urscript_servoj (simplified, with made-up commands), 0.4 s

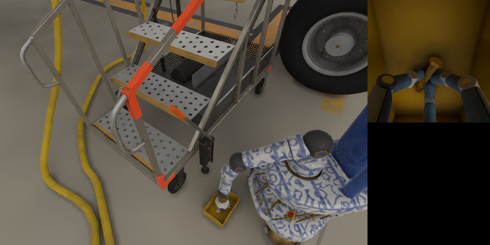R joints 11 114 4 63 -50 5 -69, 409 -45 19, 0 0 -100, -27 96 0, 10, tips 0 -17 147, 8 7 143, -9 7 144. Torso joints 198. Camera 592 448 1483, 0 -67 -74, -99 9 -8
servoj([0.1931, 1.9824, 0.0728, 1.0997, -0.8686, 0.0845, -1.2018])
rq_move(237)
set_thumb([0.000, -0.017, 0.147])
set_index([0.008, 0.007, 0.143])
set_middle([-0.009, 0.007, 0.144])
set_torso([0.198])

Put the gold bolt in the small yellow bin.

servoj([0.1946, 1.9843, 0.0749, 1.0964, -0.8692, 0.0872, -1.2032])
rq_move(194)
set_thumb([0.000, -0.026, 0.146])
set_index([0.022, 0.013, 0.145])
set_middle([-0.022, 0.013, 0.146])
